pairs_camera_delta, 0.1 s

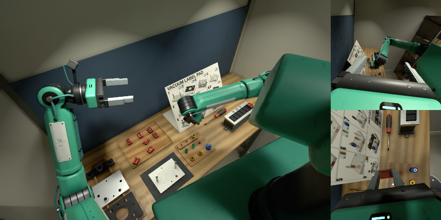R 154 52 884, 30 33 90, 75 50 -43, 35. L -129 -67 548, 95 -13 30, 31 59 -75, 110. Camera 1696, -2 -68 -73

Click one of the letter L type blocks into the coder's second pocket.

R: position x=+66 y=-12 z=+2 rotation rx=-0.3 ry=+1.8 rz=+1.3 grip=-15 | L: position x=+1 y=+0 z=+0 rotation rx=+0.0 ry=+0.0 rz=+0.1
